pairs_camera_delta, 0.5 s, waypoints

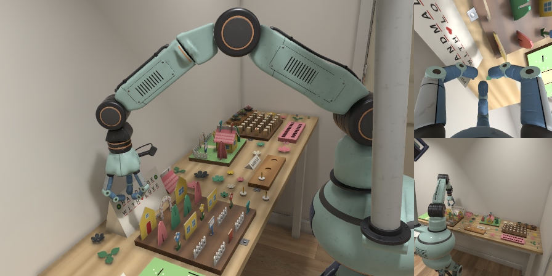R -216 165 884, 5 92 40, 12 39 -91, 21, tips 0 -18 133, 16 9 133, -16 9 133. Base. Camera 616, -5 -92 -39

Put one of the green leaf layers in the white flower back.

position x=-43 y=+84 z=-51 rotation rx=-0.9 ry=-9.1 rz=-3.3 thumb thumb_x=+0 thumb_y=+0 thumb_z=+0 index index_x=+0 index_y=+0 index_z=+0 middle middle_x=+0 middle_y=+0 middle_z=+0 | base forward=+0 left=+0 turn_left=+0.0
